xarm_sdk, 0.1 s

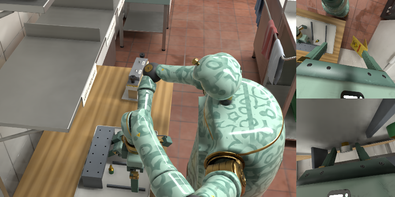R 514 -114 27, 78 -1 -62, 2 100 0, 59. L 323 230 352, 0 1 -100, 0 100 1, 110. Base. Camera 233 870 1221, 7 -75 -66, -99 -11 2
right.set_servo_cartesian([513.6, -113.6, 26.7, -180.0, 51.6, 179.1])
right.set_gripper_position(454)
left.set_servo_cartesian([322.8, 230.3, 352.1, 179.7, 0.0, -179.9])
left.set_gripper_position(850)
base.move(0.0, 0.0, 0.0)

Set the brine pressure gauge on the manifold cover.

right.set_servo_cartesian([515.7, -113.5, 24.6, -180.0, 51.6, 179.2])
left.set_servo_cartesian([322.7, 230.5, 351.9, 179.7, 0.0, -179.9])
base.move(-0.1, -0.2, 0.0)
